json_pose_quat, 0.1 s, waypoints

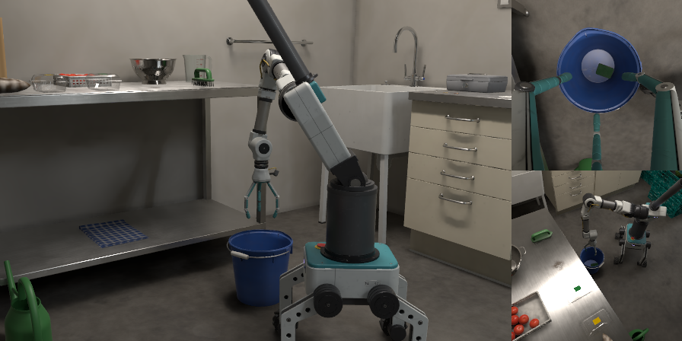R 314 -507 379, 0 0 -100, -13 99 0, 112, tips 0 -62 199, 54 31 199, -54 31 199. Base. Camera 261 1716 1050, 3 -98 -21, -100 -4 1
{"arm": {"position": [0.314, -0.507, 0.379], "rotation": [0.001, -0.067, 0.998, 0.001], "gripper": 0.112, "thumb": [0.000, -0.062, 0.199], "index": [0.054, 0.031, 0.199], "middle": [-0.054, 0.031, 0.199]}, "base": [0.000, 0.000, 0.000]}

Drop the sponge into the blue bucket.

{"arm": {"position": [0.314, -0.506, 0.397], "rotation": [0.000, -0.066, 0.998, 0.001], "thumb": [0.000, -0.063, 0.199], "index": [0.053, 0.031, 0.199], "middle": [-0.053, 0.031, 0.199]}}
